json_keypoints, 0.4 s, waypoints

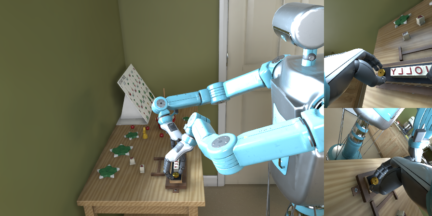R 509 -192 50, -1 1 -100, -57 82 1, 29, tips 15 25 125, 24 69 125, 7 68 125. L 508 -31 50, 0 0 -100, -83 -56 0, 29, tips 16 -25 124, 24 -69 126, 6 -69 125. Base. Camera 434 915 729, 11 -92 -38, -99 -9 -7
{"right": {"points": [509.7, -192.9, 170.2, 523.0, -212.4, 50.0, 495.2, -171.9, 50.4], "thumb": [15.3, 24.5, 124.6], "index": [23.6, 68.9, 125.2], "middle": [6.6, 68.4, 124.9]}, "left": {"points": [508.2, -30.3, 170.3, 488.2, -44.5, 50.3, 528.8, -16.8, 50.3], "thumb": [15.6, -25.1, 124.3], "index": [24.2, -69.3, 125.9], "middle": [6.2, -69.2, 125.2]}, "base": [0.0, 0.0, 0.000]}

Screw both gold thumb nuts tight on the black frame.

{"right": {"points": [509.3, -192.3, 169.8, 520.0, -208.9, 49.8, 497.6, -176.1, 49.8], "thumb": [15.3, 30.8, 124.1], "index": [23.6, 64.7, 125.2], "middle": [6.0, 64.7, 125.1]}, "left": {"points": [508.5, -30.6, 168.3, 492.5, -41.5, 48.3, 524.5, -19.8, 48.3], "thumb": [15.6, -30.1, 124.3], "index": [24.2, -62.3, 124.9], "middle": [6.2, -64.2, 125.2]}, "base": [0.2, -0.7, 0.000]}
